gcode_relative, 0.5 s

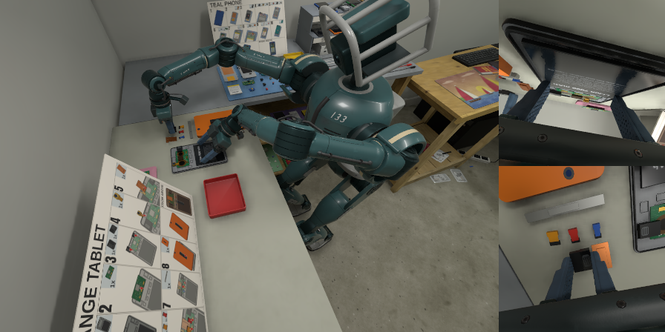R 579 -331 887, 0 0 -100, 17 99 0, 26. L 500 -171 873, 76 -12 -64, 16 99 0, 86. Base. Camera 571 426 1516, -25 -56 -79, -91 42 -1

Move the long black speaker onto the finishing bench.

T1 G91 G1 X-3.6 Y-53.5 Z-16.9 A0.0 B0.0 C0.0 S0.0
